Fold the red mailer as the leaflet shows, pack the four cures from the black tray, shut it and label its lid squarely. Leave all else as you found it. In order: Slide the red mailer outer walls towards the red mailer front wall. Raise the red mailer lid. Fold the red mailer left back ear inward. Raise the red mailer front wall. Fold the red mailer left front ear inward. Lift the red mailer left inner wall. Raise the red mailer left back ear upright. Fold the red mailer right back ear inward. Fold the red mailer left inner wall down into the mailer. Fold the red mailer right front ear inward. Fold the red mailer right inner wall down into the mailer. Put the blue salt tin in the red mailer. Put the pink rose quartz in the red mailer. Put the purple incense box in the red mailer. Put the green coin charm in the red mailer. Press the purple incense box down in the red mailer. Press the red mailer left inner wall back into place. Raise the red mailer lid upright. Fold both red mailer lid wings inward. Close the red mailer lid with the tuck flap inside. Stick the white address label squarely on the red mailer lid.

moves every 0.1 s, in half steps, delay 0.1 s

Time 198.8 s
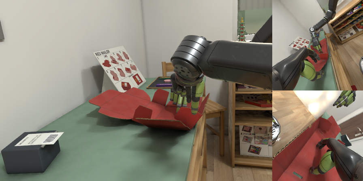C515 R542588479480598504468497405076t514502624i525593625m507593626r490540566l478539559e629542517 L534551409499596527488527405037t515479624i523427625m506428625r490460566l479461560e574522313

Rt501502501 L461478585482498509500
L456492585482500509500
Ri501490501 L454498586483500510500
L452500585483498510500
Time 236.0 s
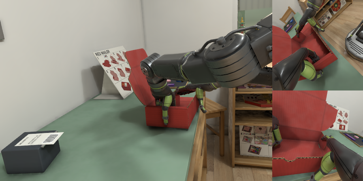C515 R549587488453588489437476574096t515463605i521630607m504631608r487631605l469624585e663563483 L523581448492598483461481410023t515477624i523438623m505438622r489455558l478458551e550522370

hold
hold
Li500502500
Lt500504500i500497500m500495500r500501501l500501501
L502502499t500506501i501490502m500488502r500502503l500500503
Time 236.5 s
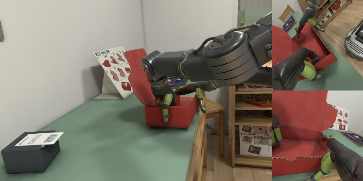C515 R549587488453588489437476574096t515463605i521630607m504631608r487631605l469624585e663563483 L523581448492598483461482410025t515477624i523438623m505437622r490455558l478459552e550522370

Rm506479508 L502508499i501487502r500504504l501502505
L503502501511500495500t500502500i501487502m501493502r500502503l501501503
Rt499499499 L502488504523500489500i500491501m501497501r500501503
Rm507478508 L500480504529500486500i500498500r500501503l500500502
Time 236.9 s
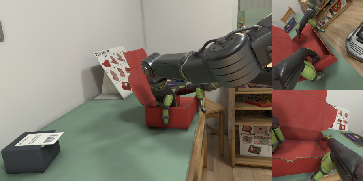C515 R549588488453588489437476574096t515463605i521630607m504631608r487631605l469624585e663563483 L524581448496600491461490409043t515482624i524422626m506425625r490458563l478460556e551524368

L500478504531500485500i500502500m500499501r500501504
Rt500499499 L500478504533500485500i500504500r501501504
L501478506533500485500t501496500i500501500m500501500r500501502l501500502
L501484506522500490500t501490499i500502500m500504499r500500498l501500500
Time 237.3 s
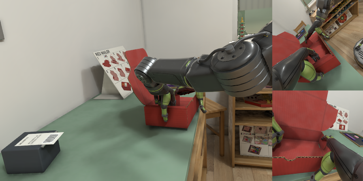C515 R549587488453588489437476574096t514463605i521630607m504631608r487631605l469624585e663563483 L523577450506599514461516409047t514486624i524424626m506424626r490460567l478460558e553528364

L503492505t501485498i499503499m500505498l501500498
Rt501499499 Lt501484498m500505499r500500497
Lt501486498m500503499r500500497l501500498
Lm500501500r500500497l500500498
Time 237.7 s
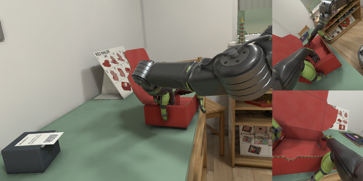C515 R549587488453588489437476574096t515463605i521630607m504631608r487631605l469624585e663563483 L523576450508598518461519410043t515485624i523427625m506428624r490459564l479460556e553528363

Lr500500497l500500498
L504504505t502477496i500504500m500504499r500500497l500500498
L504516505t503467492i500509499m500510497l500499498
L505522502498500501500t503465490i499510498m499511496r500500497l500499498
Rm507478509 L502522499496500502500t503464489i499510498m499510497r500499498l500499498
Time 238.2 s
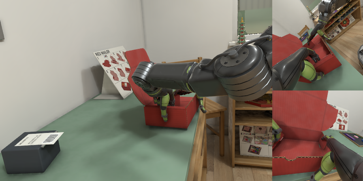C515 R549588488453588489437476574096t515463605i521630607m503631607r487631605l469624585e663563483 L523579450507598517461519410034t515482624i523432624m506433623r490458561l479460553e554529364

L499516498496500502500t503465489m500506499r500499498
Rm507477509 L500516496496498502500i500504499m500504500r500500498l500499499
L499516494496498500500t502468490r500501499l500499499
Ri489509490 L499516494
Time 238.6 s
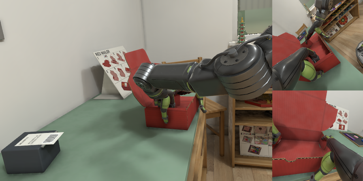C515 R549587488454588489437476574096t515463605i521631607m503631608r487631605l469624585e662563483 L523580449504599513459514410026t516478624i523437623m506437623r490454559l478459552e553528365

L498518492498496496500t501468490
Rm508476509 L498520490498496496500
L497520488498496496500
L497522488498496496500t502471490i500504499m500505498
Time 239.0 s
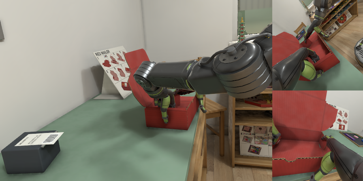C515 R549587488454588489437476574096t515463605i521630607m504631608r487631605l469624585e662563483 L523580449503599510458510410024t516476624i523437623m506437623r490454560l478458551e553527365

L497524488t502471490
hold
Ri489508491 L497524488
Li499503499
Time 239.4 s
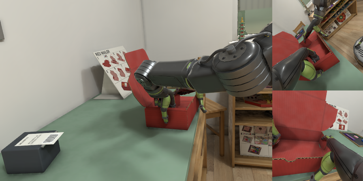C515 R549587488454588489437476574096t515463605i521630607m504631608r487631605l469624585e662563483 L523580449501600509458509410023t516475624i523437623m506438623r490454559l478458551e553527365

hold
Rm508475509
hold
L497522488496494497500
L497518488487494502500
Ri489508491 L497516488481496502500
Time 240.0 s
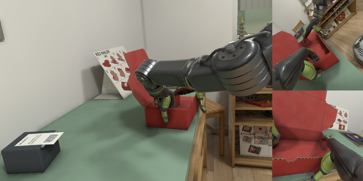C515 R549587488454588489437476574096t515463605i521630607m504631608r487631605l469624585e662563483 L523581449499600504459503409021t516474623i522438623m506438622r489454559l478458551e552526366

L497512488481496502500
L498512490482494504500t502470489i500509498m500509497
L496510491485496505500m500509497
L496510491490496502500t502472490
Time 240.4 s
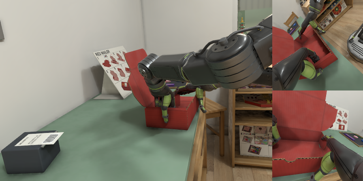C515 R549587488453588490438476574096t515463605i521630607m504631608r487631605l469624585e662563483 L522581448493599489459488410010t516469623i523443622m506444621r490454559l478458551e550523369

Lt502473490i499504499m499504499
L498510492r500501499
Ri489508491 L498516492498496496500
L498520492
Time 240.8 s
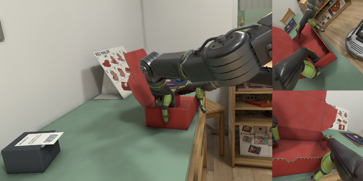C515 R549587488454588489438476574096t515463605i521630607m504631608r487631605l469624585e662563483 L522582448492599486459484410008t516467623i522444622m505445621r490454558l478458551e550522370

L498522492497496499500t502473489
Rm509475508 L498524492r500502499
Lm500503499
L498522492
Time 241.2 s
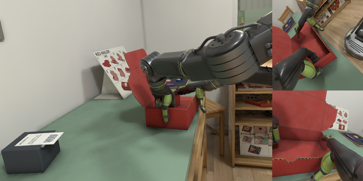C515 R549587488454588489437476574096t515463605i521630607m504631608r487631605l469624585e662563483 L522582448491598484459482410007t516467623i522445622m505446621r490455558l478458551e550522371

hold
Lr500501499
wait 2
Rm509474508 L498522492496496497500
L498522492491496500500
